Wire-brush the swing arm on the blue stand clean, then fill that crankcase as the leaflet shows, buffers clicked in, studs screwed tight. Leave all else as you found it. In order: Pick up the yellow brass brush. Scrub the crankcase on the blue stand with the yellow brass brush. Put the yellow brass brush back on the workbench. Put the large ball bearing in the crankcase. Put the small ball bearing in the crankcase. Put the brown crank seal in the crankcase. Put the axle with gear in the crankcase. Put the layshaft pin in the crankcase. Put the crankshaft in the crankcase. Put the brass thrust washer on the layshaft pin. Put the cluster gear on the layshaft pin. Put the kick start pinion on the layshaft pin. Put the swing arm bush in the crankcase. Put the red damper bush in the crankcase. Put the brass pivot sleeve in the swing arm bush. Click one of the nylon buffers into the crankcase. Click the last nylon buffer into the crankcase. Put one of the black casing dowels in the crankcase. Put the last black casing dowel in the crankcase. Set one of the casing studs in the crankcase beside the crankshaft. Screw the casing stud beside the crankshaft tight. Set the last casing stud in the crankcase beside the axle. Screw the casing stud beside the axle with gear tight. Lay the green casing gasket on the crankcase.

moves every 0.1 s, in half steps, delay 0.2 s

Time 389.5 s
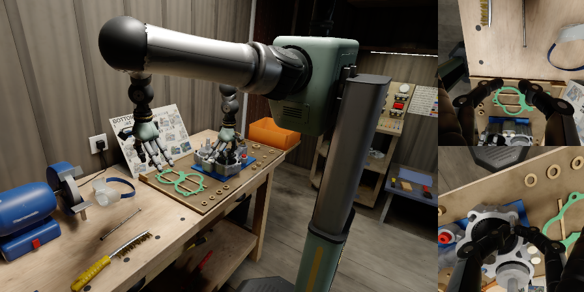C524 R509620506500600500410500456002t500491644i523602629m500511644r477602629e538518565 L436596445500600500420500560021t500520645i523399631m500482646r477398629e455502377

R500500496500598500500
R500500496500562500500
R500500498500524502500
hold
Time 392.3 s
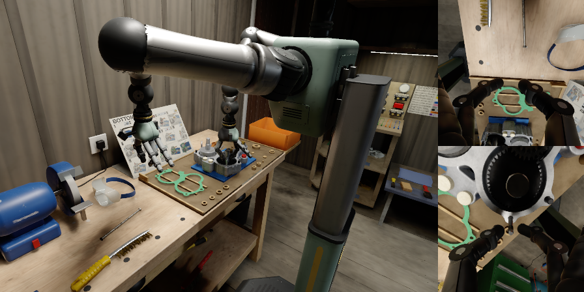C524 R509621505500600500597500523018t500481645i523602629m500517646r477602629e532496554 L436596444500600500420499560021t500520645i523399631m500482646r477398629e455502377

R502498500500396500500e497494492
R502498500500396500500
R504500500498396500500e500502502
R502500502498394500500
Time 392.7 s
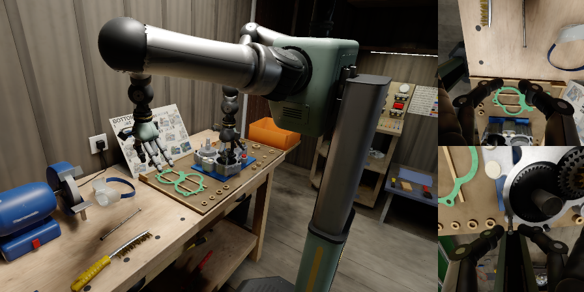C524 R509621505500600501552499585018t500481645i523602629m500517646r477602629e531492550 L436596444500600500420500560021t500520645i523399631m500482646r477398629e455502377

R502500500498394500500e501508506
R502498500500394500500
R504498500500396500500
R502498500500396500500
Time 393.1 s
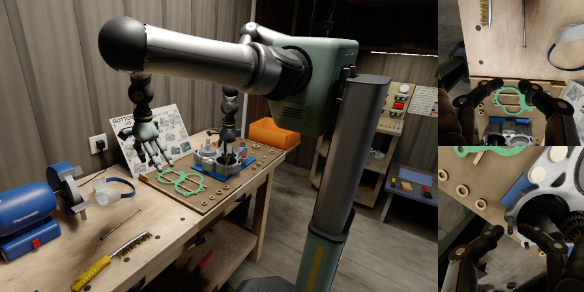C524 R509621505500600500475500597018t500481645i523602629m500517646r477602629e531492550 L436596444500600500420500560021t500520645i523399631m500482646r477398629e455502377

R504498498498400500500
R504498500498440500500
R504498502500478500500
hold
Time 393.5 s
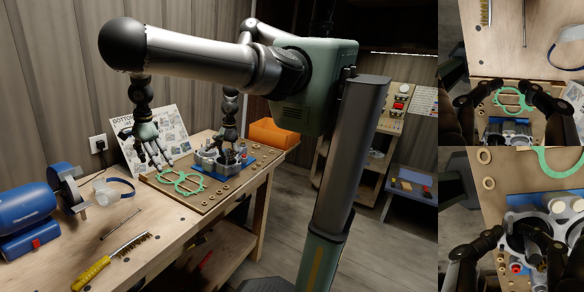C524 R509621505500600500417500556018t500481645i523602629m500517646r477602629e530488546 L436596444500600501420499560021t500520645i523399631m500482646r477398629e455502377

hold
Rt500505501m500497501
Rt500507500m500492498
Rt500507499
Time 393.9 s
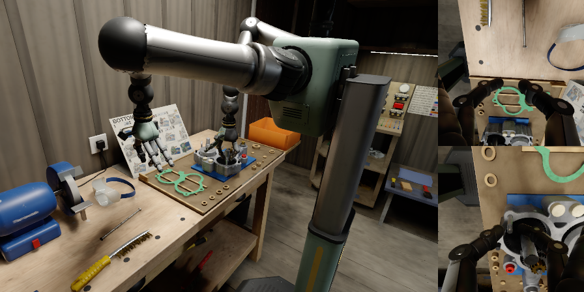C524 R509621505500600500415500552018t500481645i523602629m500517646r477602629e530487545 L436596445500600500420500560021t500520645i523399631m500482646r477398629e455502377

Rt500509498m500492497
Rt500509498m500493497
Rt500509498m500493497
Rt500509498m500493497
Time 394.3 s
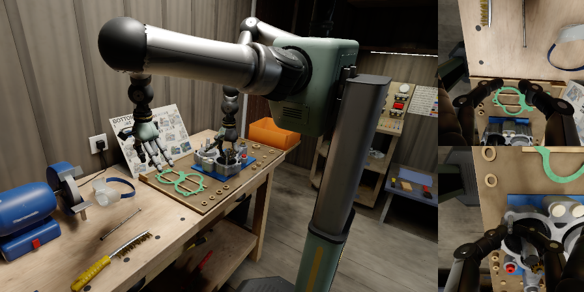C524 R509621505500600500415500553004t500488645i523602629m500510645r477602629e530487545 L436596444500600500420499560021t500520645i523399631m500482646r477398629e455502377

Rt500510497
Rt500511496
Rt500512495
Rt500514493
hold
R500500502500508500500
R500500502500544502500
R500498502502584502500
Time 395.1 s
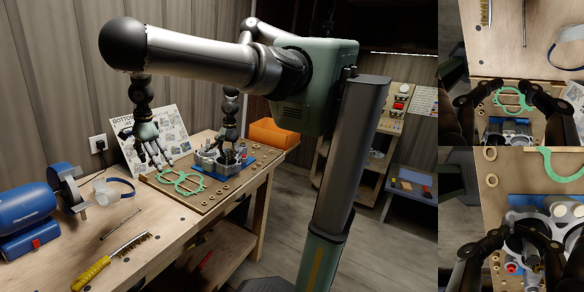C524 R509621505500600500415500553002t500491645i523602629m500511645r477602629e530487545 L436596444500600500420499560021t500520645i523399631m500482646r477398629e455502377

R500500504502604500500
R500500504502608500500
R500500504502606502500
R502500504502604502500
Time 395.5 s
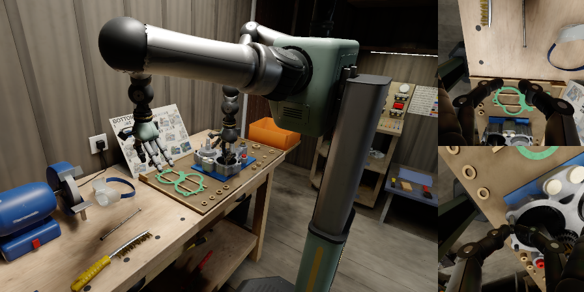C524 R509621505500600500461500592002t500491645i523602629m500511645r477602629e531491549 L436596444500600500420499560021t500520645i523399631m500482646r477398629e455502377

R502500504500608502500e506526519
R502500504500608500500
R503500506502606500500
R505500505502608500500
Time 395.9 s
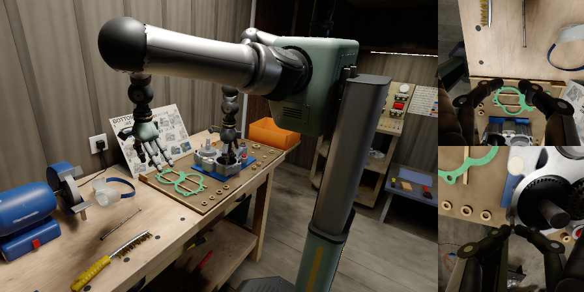C524 R509621504500600500538500593002t500492644i523602629m500511645r477602629e532497554 L436596444500600501420499560021t500520645i523399631m500482646r477398629e455502377

R505500505502604500500
R505500505502608500500
R508500503502608500500e506526515
R508500503500608500500e508524515
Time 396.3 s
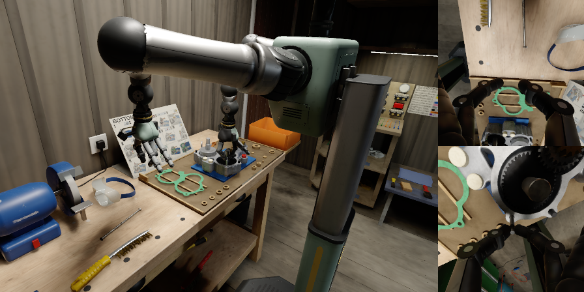C524 R508621505500600500596500530002t500492644i523602629m500511645r477602629e534505559 L436596444500600500420500560021t500520645i523399631m500482646r477398629e455502377

R508500501500604500500e507528511
R508500501502606500500e506528513
R508500499502606500500e503528506
R508500499500606500500e505528509 Le497498506
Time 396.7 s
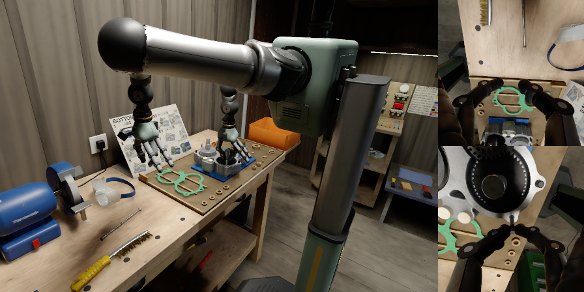C524 R508621505500600500592500461002t500492644i523602629m500511645r477602629e536509562 L436596444500600500420500560021t500520645i523399631m500482646r477398629e455502377

R508500497500606500500e507526511
R508500497500608500500e507530509
R506500497500606500500e503528504
R507500495500606500500
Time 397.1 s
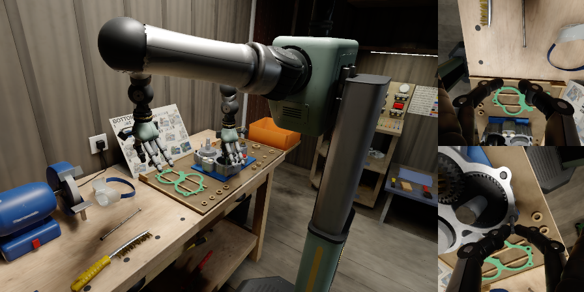C524 R508621506500600500537500407002t500491644i523602629m500511645r477602629e537514564 L436596445500600500420500560021t500520645i523399631m500482646r477398629e455502377

R505500495500606500500e500510500
R505500495500606500500e498500498
R505500495500608500500e500504500
R503500494500606502500e500504500
